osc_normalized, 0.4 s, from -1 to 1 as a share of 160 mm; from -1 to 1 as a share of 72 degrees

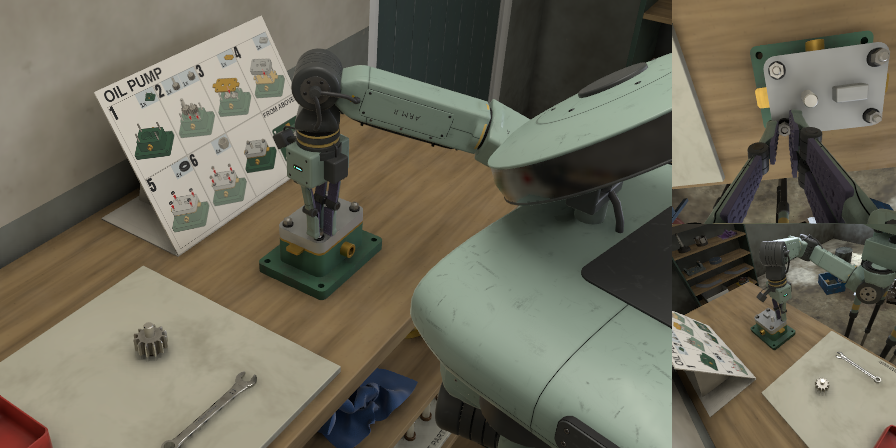R 643 -87 113, 0 0 -100, 10 -100 0, 11. Base. Camera -154 598 848, 61 -55 -57, -67 -75 1

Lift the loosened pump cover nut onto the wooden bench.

[-0.003, 0.000, 0.001, 0.000, 0.000, 0.659, 1.00, 0.000, 0.000, 0.000]
